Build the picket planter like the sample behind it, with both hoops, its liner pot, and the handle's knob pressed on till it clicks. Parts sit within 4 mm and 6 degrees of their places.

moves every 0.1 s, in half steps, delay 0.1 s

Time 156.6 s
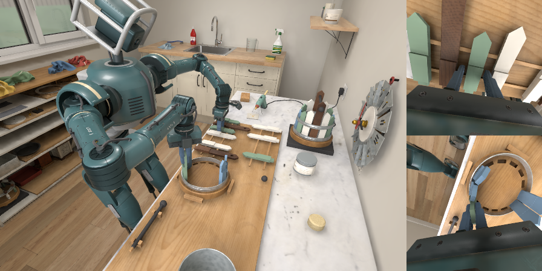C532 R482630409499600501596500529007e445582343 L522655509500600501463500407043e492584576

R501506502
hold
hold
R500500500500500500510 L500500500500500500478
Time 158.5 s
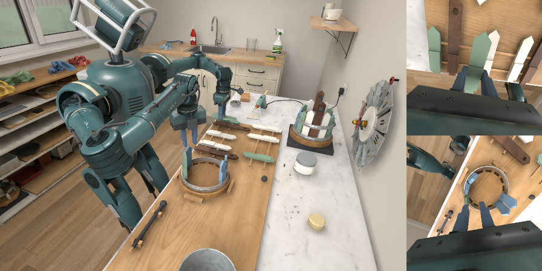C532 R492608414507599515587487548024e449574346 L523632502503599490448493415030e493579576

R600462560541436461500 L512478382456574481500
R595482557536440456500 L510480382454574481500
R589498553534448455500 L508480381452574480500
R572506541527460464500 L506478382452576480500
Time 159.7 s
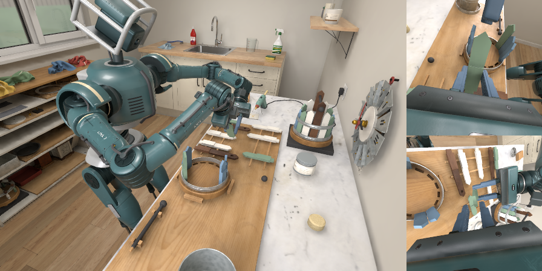C532 R521602432523576561529435571024e456589352 L526620444471564429407499537030e512590553

hold
R504512511
R508526525497502499500
R511540534
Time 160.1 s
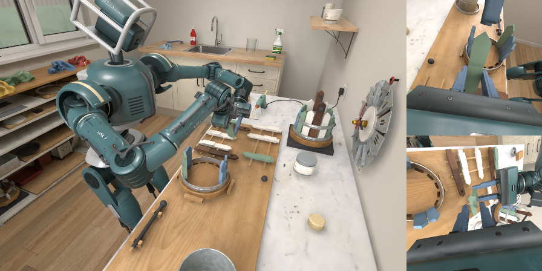C532 R521604433523576560529436571024e457590354 L526620444471564429407500537030e512590552

R514546537500500500500
R514542531e513514516
R509532524 Le501490502
R504514511
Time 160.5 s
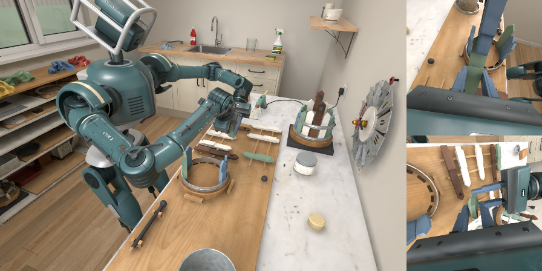C532 R524613440523577560529436571024e460593357 L526620444471564429407500537030e512589553

R501504504
L500500500
R500500500500500500476
hold
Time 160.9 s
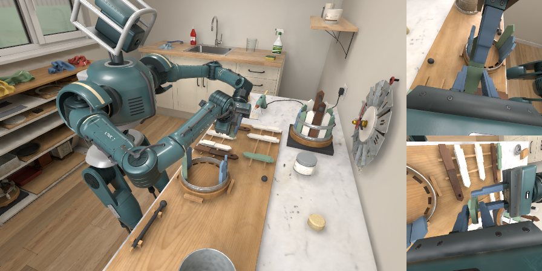C532 R524614441523577560529436571023e460593358 L526620444471564429407500537030e512589553

hold
hold
hold
hold
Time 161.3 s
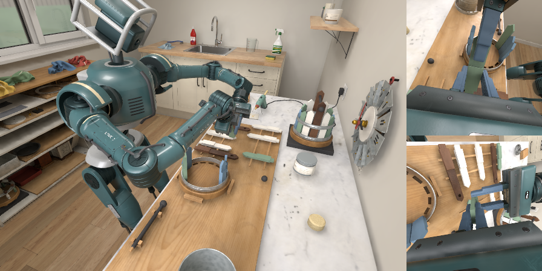C532 R524614441523577560529436571007e460594358 L526621444471564429407500537030e512589553

L500500500500500500513
hold
hold
hold
hold
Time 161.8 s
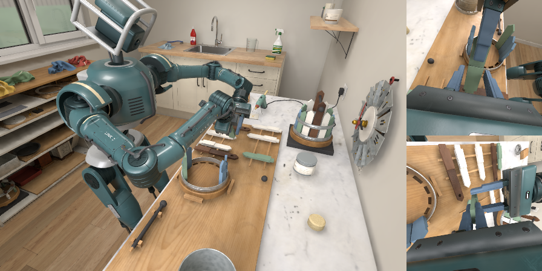C532 R524614441523577560529436571007e460594357 L526621444471564429407500537043e512589553

hold
R494486485495508504500 L511488517503494501500
R488468470490520508500 L525480531508486503500
R484446465479538517500 L544498524518462508500
R484432465471554524500 L559530509528438513500
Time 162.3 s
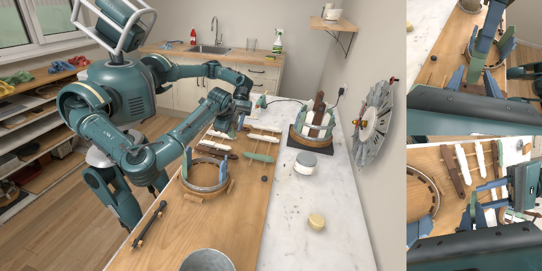C532 R523609437525581553539441571007e460587356 L529618448476567430405497530043e511586555

R484430459467566530500 L566546498534426515500
R483436446469574531500 L567550495536424516500
R482450426478580532500e498424511 L564550494536422516500
R482466408484586532500e486444497 L561550498536422516500
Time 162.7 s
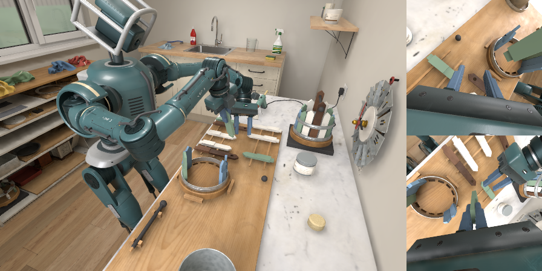C532 R519595427524595520580469551007e462568360 L543628448502582443404485475043e515581548

R484482393491590531500e476464483 L560550500536422516500
R484496386494592530500e464464473 L560552500536422516500
R485514390498596527500e462474470 L556554500536424516500
R486532404500600522500e469496471 L548554501534430515500
